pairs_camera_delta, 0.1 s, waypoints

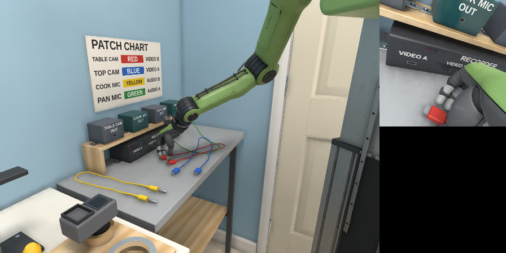R -95 111 868, -9 98 18, -58 -20 79, 33, tips 15 23 124, 24 71 125, 6 70 124, -10 40 66. Base. Camera 1174, -1 -96 -29

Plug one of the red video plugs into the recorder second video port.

position x=+2 y=+3 z=+0 rotation rx=+0.2 ry=+0.1 rz=+0.0 grip=+1 thumb thumb_x=+0 thumb_y=+0 thumb_z=+0 index index_x=+0 index_y=+0 index_z=+0 middle middle_x=+0 middle_y=+1 middle_z=+1 ring ring_x=+0 ring_y=+0 ring_z=+0 | base forward=+0 left=+0 turn_left=+0.0
